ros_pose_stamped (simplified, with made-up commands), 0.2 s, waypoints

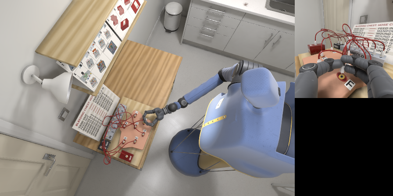R 578 61 912, 70 70 -11, 71 -71 -1, 0, tips 0 -13 159, 15 1 157, -15 12 162. Base. Camera 389 439 2438, 14 -35 -93, -93 -37 0
pose: {position: {x: 0.5780, y: 0.0608, z: 0.9118}, orientation: {x: -0.690, y: -0.281, z: -0.615, w: 0.259}}
gripper: {position: 0.0000}
thumb: {thumb_x: 0.0000, thumb_y: -0.0130, thumb_z: 0.1595}
index: {index_x: 0.0152, index_y: 0.0010, index_z: 0.1573}
middle: {middle_x: -0.0152, middle_y: 0.0117, middle_z: 0.1621}
base: {forward: 0.0000, left: 0.0000, turn_left: 0.000}

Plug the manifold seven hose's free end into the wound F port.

pose: {position: {x: 0.5754, y: 0.0582, z: 0.9120}, orientation: {x: -0.687, y: -0.283, z: -0.617, w: 0.257}}
thumb: {thumb_x: 0.0000, thumb_y: -0.0066, thumb_z: 0.1552}
index: {index_x: 0.0152, index_y: 0.0013, index_z: 0.1574}
middle: {middle_x: -0.0152, middle_y: 0.0010, middle_z: 0.1569}
